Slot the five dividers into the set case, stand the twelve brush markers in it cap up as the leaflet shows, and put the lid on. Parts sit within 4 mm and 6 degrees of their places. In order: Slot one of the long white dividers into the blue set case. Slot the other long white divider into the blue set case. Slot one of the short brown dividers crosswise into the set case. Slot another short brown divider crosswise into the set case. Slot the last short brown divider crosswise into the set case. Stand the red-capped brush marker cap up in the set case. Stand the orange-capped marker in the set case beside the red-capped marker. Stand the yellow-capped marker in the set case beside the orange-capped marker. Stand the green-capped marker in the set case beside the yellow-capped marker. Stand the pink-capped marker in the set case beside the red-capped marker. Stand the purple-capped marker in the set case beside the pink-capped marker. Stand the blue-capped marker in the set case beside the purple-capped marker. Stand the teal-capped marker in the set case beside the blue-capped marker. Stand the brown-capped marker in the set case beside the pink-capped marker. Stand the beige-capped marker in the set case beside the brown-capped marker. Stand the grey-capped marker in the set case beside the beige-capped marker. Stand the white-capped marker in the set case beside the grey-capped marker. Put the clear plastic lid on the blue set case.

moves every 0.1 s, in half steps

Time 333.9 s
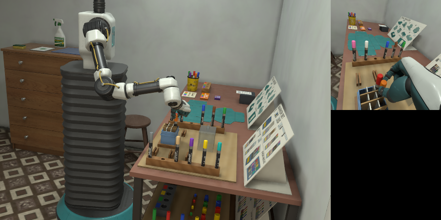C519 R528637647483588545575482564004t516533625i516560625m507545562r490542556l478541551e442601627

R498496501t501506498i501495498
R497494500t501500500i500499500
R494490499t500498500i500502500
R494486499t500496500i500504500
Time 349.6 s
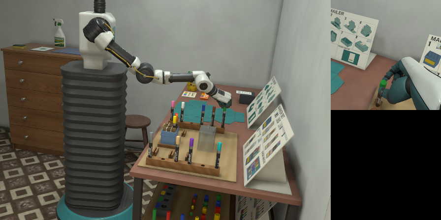C519 R598634693525587542596482480004t515532624i517558625m506544569r490540561l479540555e483593686

R490434500500498500500
R470442490500492500500m500500497r500501497l500501498
R445458479501484502500
R419470471500474503500t502516495m500500497r500501498l500501498
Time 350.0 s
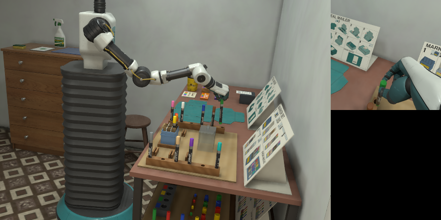C519 R590623690521587544598483487004t515532624i517558625m507544566r490541558l478541553e479598684

R404472464498468501500
R398476463498468501500m500500497r499501498l500501498
R398478463500468503500
R397478465501466504500
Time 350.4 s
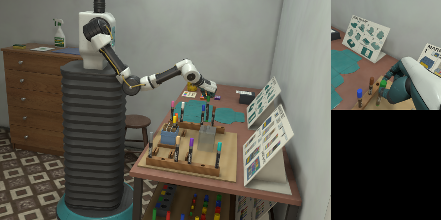C519 R569619682510588547598483509004t515532624i517558625m507544563r490542556l478542551e468607673

R398478463501466502500
R399478465501468502500
R398476463500468503500
R398476463501466504500
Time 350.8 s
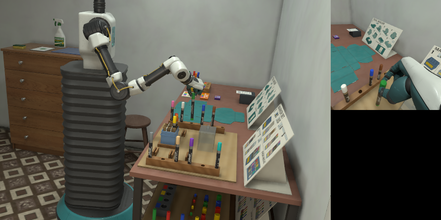C519 R550615675501588547595484528004t515532624i517558625m507544563r490542556l478542551e456611654

R398476463501466504500
R400478459501468502500
R407478452501470502500t503516495m500501500r500501500
R427484432501474502500
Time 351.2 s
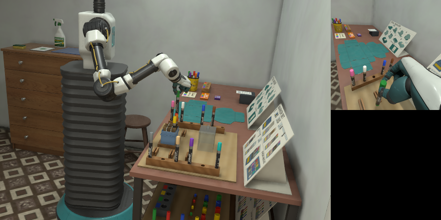C519 R527610664488588545585486551004t515532624i517558625m507545563r490542556l478542551e441603628

R451490414501478502500
R469494398501482502500
R479496398501484502500
R496500411501488502500
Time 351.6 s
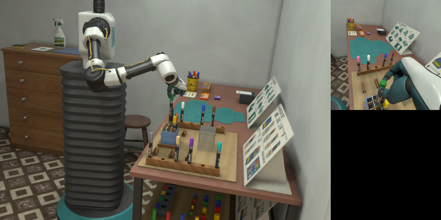C519 R521610644482588544578486561005t516532624i517558625m507545563r490543556l478542551e434586611

R510502430501490502500
R525504457
R532504479
R522502493
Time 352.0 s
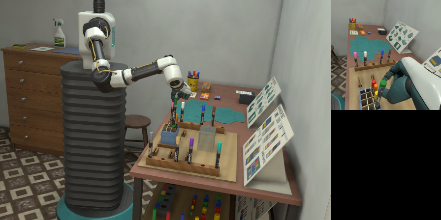C519 R526611635480588544576486564005t516532624i517558625m507545563r490543556l478542551e442586614

hold
hold
hold
hold
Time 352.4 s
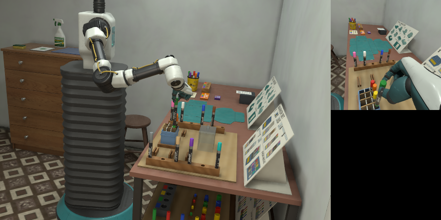C519 R526611635480588543576486564005t516532624i517558625m507545563r490543556l478542551e443587615

R500496503499500498500
R500498500497500500500
R500500500494500499500
R500502500
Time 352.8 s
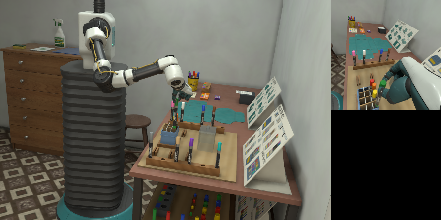C519 R526612634480589541576487564005t516532624i517558625m507545563r490543556l478542551e443587615

R498504501
R498506504
R496508505
R495508506t503517494
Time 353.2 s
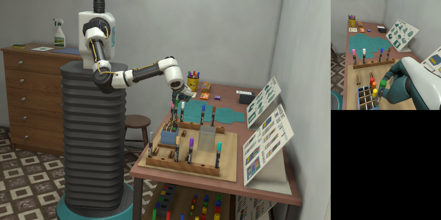C519 R526614634480589541576487564005t516532624i517558625m507545563r490543556l478542551e443588615

R494506509
R494506509
R498496501
hold
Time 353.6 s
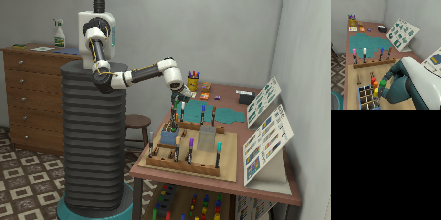C519 R526615635480589541576487564004t516532624i517558625m507545563r490543556l478542551e442588615

hold
hold
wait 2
R500486503
R500476503
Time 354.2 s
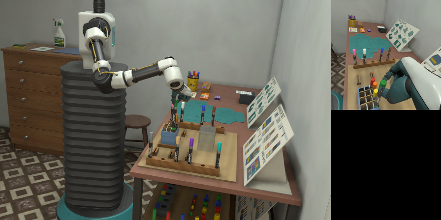C519 R526614635480589541576487564004t516532624i517558625m507545563r490543556l478542551e442588615

R498478504
R498490504
hold
hold
R500498500502500499500
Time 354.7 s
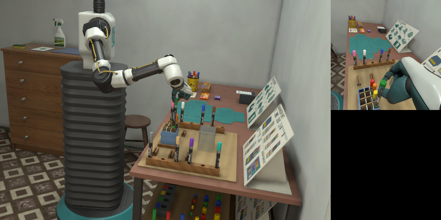C519 R526612635480589541576487564004t516532624i517558625m507545563r490543556l478542551e442587615

R500498497503500498500
R500500497505500496500
R499502498
R498504501
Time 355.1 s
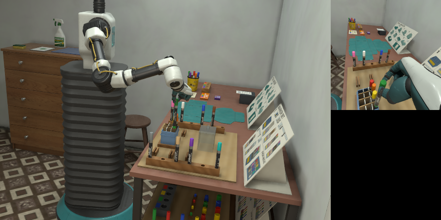C519 R526612634482588544575484564004t516532624i517558625m507545563r490543556l478542551e442587614

R498504504
R496506508
R496508508
R494506509
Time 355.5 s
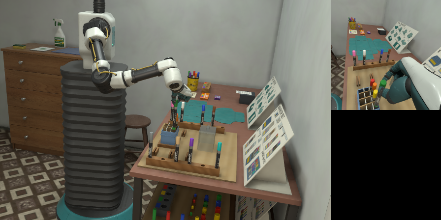C519 R526614635482588544575484564004t516532624i517558625m507545563r490543556l478542551e441588615

R494506509
R493506508
R494506509
R496506505
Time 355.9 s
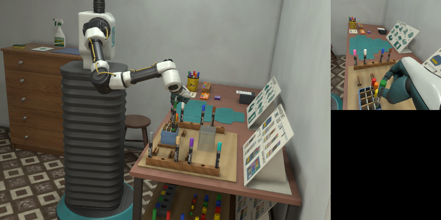C519 R525616636482588544575484564004t516532624i517558625m507545563r490543556l478542551e440589615

R498506504
R498508501
R500508503
R500506503
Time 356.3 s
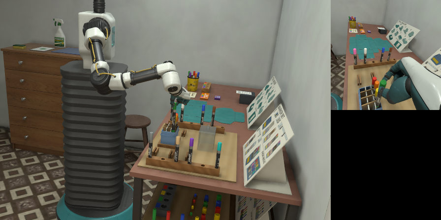C519 R525619636482588544575484564004t516532624i517558625m507545563r490543556l478542551e440589615

hold
hold
R498496501
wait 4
R501496502
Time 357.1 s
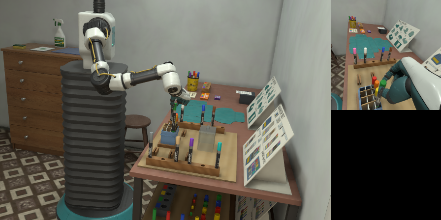C519 R525619636482588544575484564004t516532624i517558625m507545563r490543556l478542551e440590616

hold
hold
hold
R498508501t501515495i501485494
R498520501t501514496i501486495
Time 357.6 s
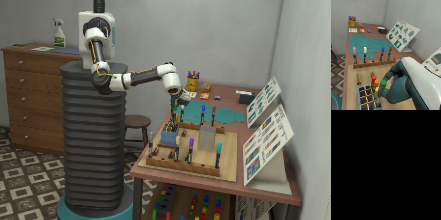C519 R525621636482588544575484564005t516532624i516558625m507545563r490543556l478542551e440590616

R498532501497500500500t501513496i502487496
R500538500i502488496
R500540500t501512496
R500540500i502489496
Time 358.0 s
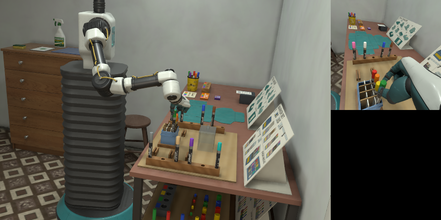C519 R526629635482589543575485564005t516532624i516558626m507545563r490543556l478542551e441593619

R498538501
R498532501
R498526501
R498518501
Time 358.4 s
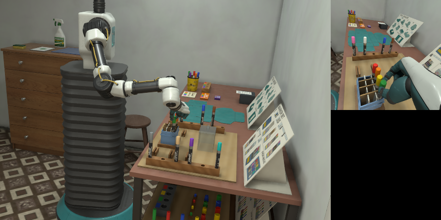C519 R526636635482589543575485564005t516532624i516558625m507545563r490543556l478542551e442596622

R500508503t500511497
hold
hold
hold
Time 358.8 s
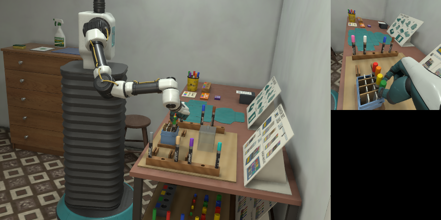C519 R526637635482589543575485564005t516532624i516558625m507545563r490543556l478542551e442597622

R498496501t500506499i500495499
R497494500t501500500i500500501
R494490499t500498500i500502500
R494486499t500496499i500504499
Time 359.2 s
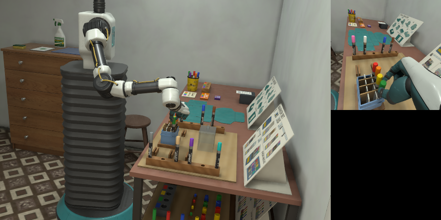C519 R525636635482589542575485564008t516530624i516560626m507545563r490543556l478542551e442596622

R495476504t500493500i500508499m500500502r500499502l500499501
R497464510t500494500i499508499m500497504r500497503l501497503
R500462530500498500500t500498500i499505500m500499505r500498506l500499504
R500466554500496500500m500500506r500499504l500499503
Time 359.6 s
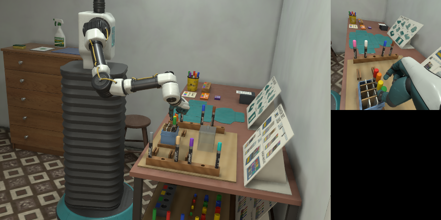C519 R525630638481589542575485565016t516524624i515568625m507543567r490540560l478540554e441595620

R501480582500494500500m500500506r500500503l501499506
R501490599503494500500m500500505r500501504
R503496608503494500500m500499504
R501496606501492502500m499500502r500500502
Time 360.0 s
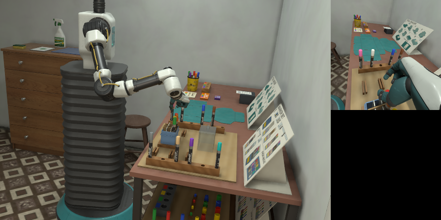C519 R525629659479588542572484568015t516525624i515568625m507543573r490541564l479539559e441602628

R501496606501492502500m499500502r500500502
R503496608502492499500
R501498609502492499500r500500501
R501498606502494499500t499500501
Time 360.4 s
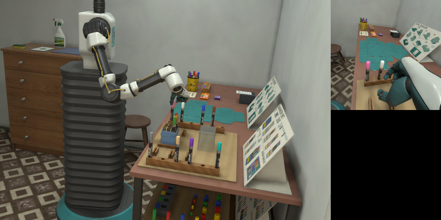C519 R526629681477588542568484572015t516525624i515568625m506543574r490541566l479539559e446612646

R501496606503494500500
R501496606501492502500
R500500597500492500500
R499510586
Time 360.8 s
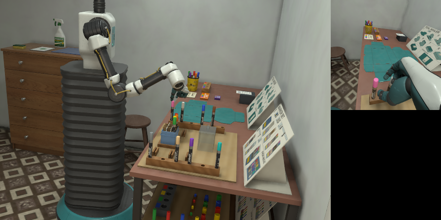C519 R526629702474587542564483575015t515525625i515568625m506543574r490541566l479539559e450617668

R497524560500498500500
R493536535500498500500
R493538518
R494532509
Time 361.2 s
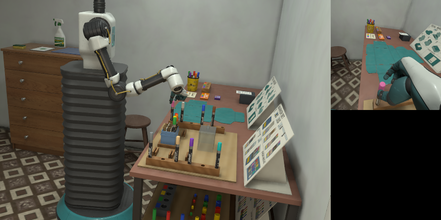C519 R525636708474587542563483575015t515525625i515568625m506543574r490541566l479539559e449618678

R496516505
hold
hold
hold
R498496504t500506500i500496500
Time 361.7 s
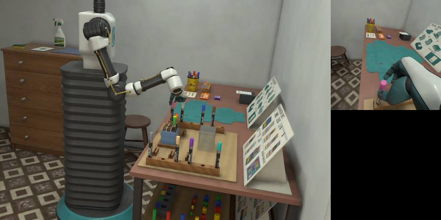C519 R525638709474587542563483575015t515525625i515568625m506543574r490541566l479539559e448619679

R499496506502500499500
Rt500506500i500495500
Rt500506500i500495500
Rt500505500i500495500
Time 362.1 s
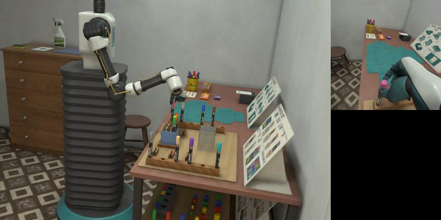C519 R525638709474587542563482575006t515533625i516563626m506543574r490541566l479539559e448619679

Rt500506500i500495500
Rt500505499i500496499
R498496501t501511496i502490496m500500498r500500498l500501498
R498482501t502516493i503483493m500500497r500500497l501500497
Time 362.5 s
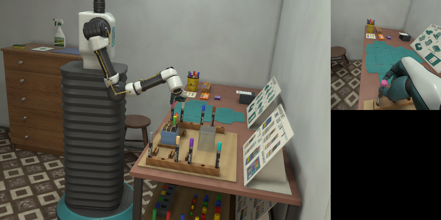C519 R525638709474587542563482575003t515534625i516562625m506543574r490541565l479539558e448619679

R498464501t502517493
R498444501t501518493i502483494m500500497r500500497l501500497
R499434496t501518494m500500497r500500497
R498438474498502501500m500500497l500500498
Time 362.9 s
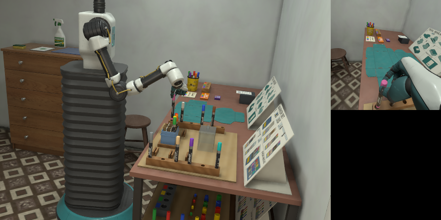C519 R525626708475587542564482575003t515535624i515561625m506544570r490541561l479539555e450618678

R496448448498504501500m500500497r500500497l500500498
R493458420498508501500
R494462405500510500500m500500497r500501497l500501498
R495464402501510502500
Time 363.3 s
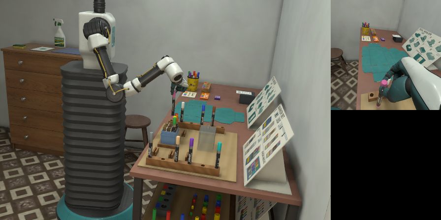C519 R524618690477587543568483571003t515535624i515561625m506544567r490541558l479540553e449615658

R495464402500510503500m500500497r500501498
R495466402498510501500m500500497r500501498l500501499
R495468402498510501500
R496478404498510501500
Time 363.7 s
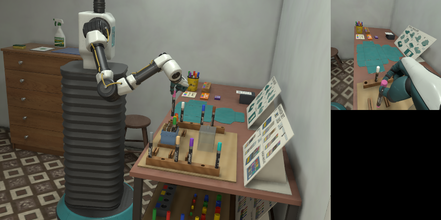C519 R524612672478588543573485567003t515535624i515561625m506544564r490542556l478541552e444604632

R498486410500508500500m500501499r499501499l500501499
R499494428
R500500453500502500500
R502500479
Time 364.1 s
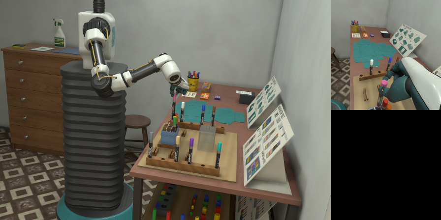C519 R524611655480587544575485564003t515535624i515561625m506545563r490543556l478542551e440595620

hold
hold
hold
hold
R498498501
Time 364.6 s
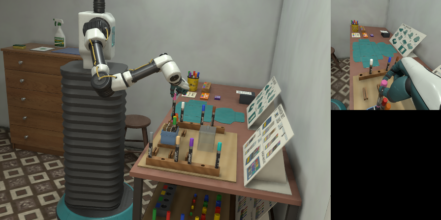C519 R524611655480588544575485564003t515535624i515561625m506545563r490543556l478542551e440594619

R496500501501500502500
R493500500
R496502501
R497506502
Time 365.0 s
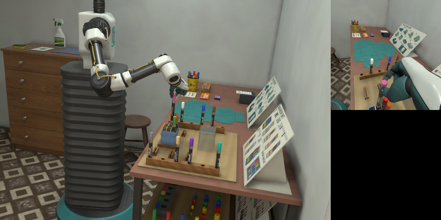C519 R523612655480587545575485564003t515535624i515561625m506545563r490543556l478542551e439594619

R498508501
R498508501
R499508498
R499508498
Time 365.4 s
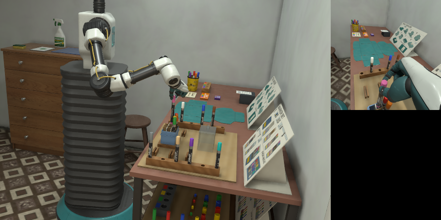C519 R523615654479587545575485564003t515535624i515561625m506545563r490543556l478542551e438595619

R498506497
R498506497
R498506497
R499508498
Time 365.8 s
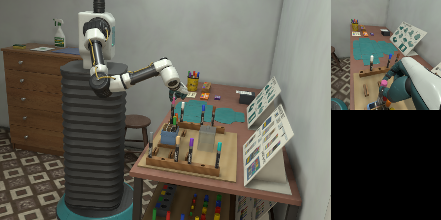C519 R523616653479587545575485564003t515535624i515561625m506545563r490543556l478542551e438595619

R498508501
R500510503
R500508503
R500504503
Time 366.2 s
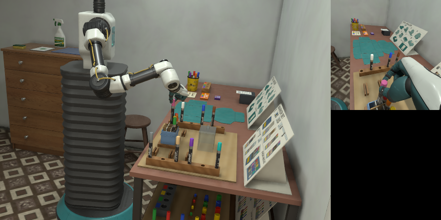C519 R523619653479587545575485564003t515535624i515561625m506545563r490543556l478542551e438596620

hold
hold
hold
R498508504t502516495i502486496
R499520506t502515495i502487496
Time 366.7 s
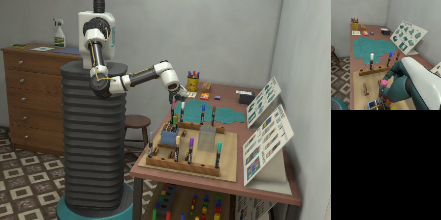C519 R523620653479587545575485564003t515535624i515561625m506545563r490543556l478542551e438596620

R499532506t502514496
R501538504t502513496i502487496
R500540503i502488496
R501540504
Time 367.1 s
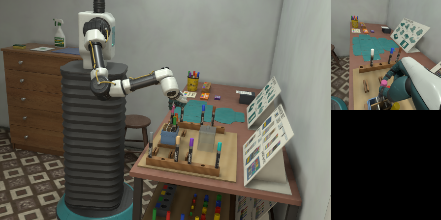C519 R523629654479587545575485564004t515534624i515561625m506545563r490543556l478542551e437600624

R501538504t502513496
R498534504
R498526504
R500518503
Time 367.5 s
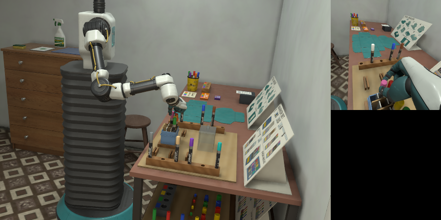C519 R523636654479587545575485564004t515534624i516561625m506545563r490543556l478542551e438603627

R498508501
hold
hold
R500496503501500502500
hold
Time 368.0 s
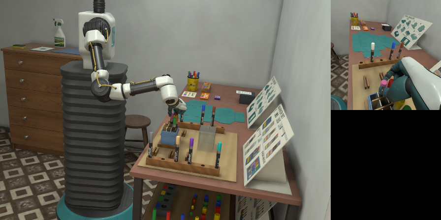C519 R523637654479587545575485564004t515534624i516561625m506545563r490543556l478542551e438603628

hold
R498496501t501506498i501494498
R498494501t499500500i500499500
R496492501t500498500i500502500
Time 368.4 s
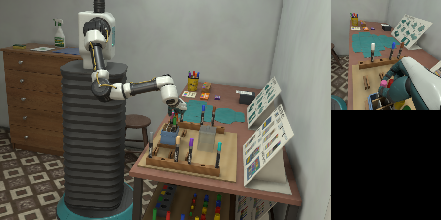C519 R523637654479587545576485564005t515533625i516561625m506545563r490543556l478542551e438603628

R494486499t500496500i500504500
R496474498500502500500t501492500i500507500m500500502r500499502l500499501
R500462493500504500500t500493500i499507500m500497504r501497503l501497503
R503462478499510498500t500496500i499503500m500499507r500498506l501498505
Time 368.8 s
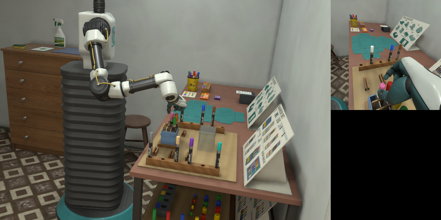C519 R523631652480587546577485562015t515526625i515569625m506543566r490541558l478540553e437601625

R508468457499518498500m500500506r500499504
R512480436500528500500m500501505r500500503
R514492422500534500500i500499500m500500505r500501504l500501503
R515498416500538500500
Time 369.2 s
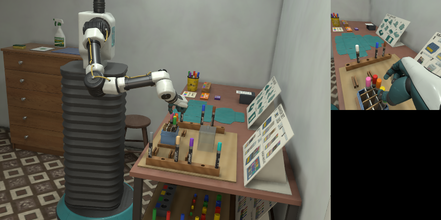C519 R526628638490587548588485545015t515526625i515569625m506543572r490541563l478540557e432593616

R517498415499538498500
R515496416499538498500r500500502l500500501
R515496416499538498500
R517496415499538498500r500499501l500499501
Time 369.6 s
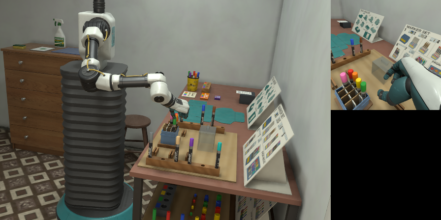C519 R530628620504587549597484519015t515526625i515569625m506543574r490541566l478540558e427585610

R517498415499538498500
R516498418499538498500
R516496418499538498500l501500501
R518496417499538498500
